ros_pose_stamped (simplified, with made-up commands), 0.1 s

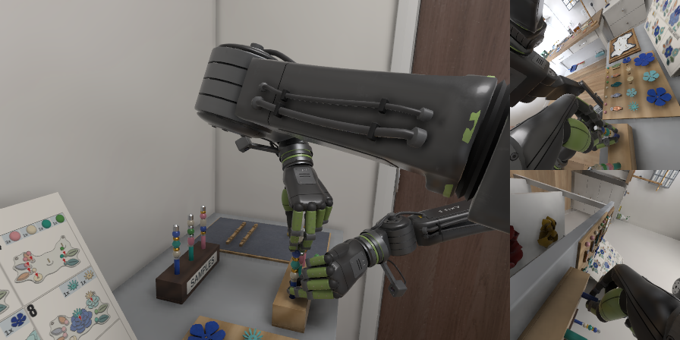R 429 278 71, 46 80 -37, -87 50 1, 0, tips 16 36 124, 17 57 126, 7 45 63, -10 43 56, -22 42 51. L 434 280 156, -1 0 -100, 100 -1 -1, 2, tips 15 -37 124, 24 -54 125, 5 -54 126, -10 -43 56, -22 -42 51. Base. Camera -65 479 404, 95 -22 -21, -22 -97 3
right_pose: {position: {x: 0.4291, y: 0.2785, z: 0.0707}, orientation: {x: -0.412, y: 0.718, z: 0.282, w: 0.484}}
right_gripper: {position: 0.0000}
right_thumb: {thumb_x: 0.0164, thumb_y: 0.0363, thumb_z: 0.1244}
right_index: {index_x: 0.0173, index_y: 0.0567, index_z: 0.1256}
right_middle: {middle_x: 0.0067, middle_y: 0.0446, middle_z: 0.0631}
right_ring: {ring_x: -0.0103, ring_y: 0.0429, ring_z: 0.0556}
right_little: {little_x: -0.0219, little_y: 0.0418, little_z: 0.0506}
left_pose: {position: {x: 0.4336, y: 0.2804, z: 0.1561}, orientation: {x: -0.711, y: -0.703, z: 0.004, w: 0.004}}
left_gripper: {position: 0.0024}
left_thumb: {thumb_x: 0.0155, thumb_y: -0.0369, thumb_z: 0.1236}
left_index: {index_x: 0.0240, index_y: -0.0540, index_z: 0.1250}
left_middle: {middle_x: 0.0054, middle_y: -0.0545, middle_z: 0.1255}
left_ring: {ring_x: -0.0097, ring_y: -0.0430, ring_z: 0.0562}
left_little: {little_x: -0.0216, little_y: -0.0416, little_z: 0.0512}
base: {forward: 0.0000, left: 0.0000, turn_left: 0.000}

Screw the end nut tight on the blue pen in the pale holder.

right_pose: {position: {x: 0.4275, y: 0.2778, z: 0.0701}, orientation: {x: -0.413, y: 0.718, z: 0.283, w: 0.483}}
right_thumb: {thumb_x: 0.0188, thumb_y: 0.0516, thumb_z: 0.1188}
right_index: {index_x: 0.0189, index_y: 0.0431, index_z: 0.1205}
right_middle: {middle_x: 0.0067, middle_y: 0.0441, middle_z: 0.0637}
right_ring: {ring_x: -0.0106, ring_y: 0.0424, ring_z: 0.0560}
right_little: {little_x: -0.0214, little_y: 0.0413, little_z: 0.0516}
left_pose: {position: {x: 0.4336, y: 0.2803, z: 0.1567}, orientation: {x: -0.705, y: -0.709, z: 0.000, w: 0.009}}
left_gripper: {position: 0.0000}
left_thumb: {thumb_x: 0.0150, thumb_y: -0.0419, thumb_z: 0.1221}
left_index: {index_x: 0.0230, index_y: -0.0505, index_z: 0.1235}
left_middle: {middle_x: 0.0054, middle_y: -0.0519, middle_z: 0.1241}
left_ring: {ring_x: -0.0099, ring_y: -0.0429, ring_z: 0.0560}
left_little: {little_x: -0.0213, little_y: -0.0416, little_z: 0.0512}
base: {forward: -0.0002, left: 0.0000, turn_left: 0.000}
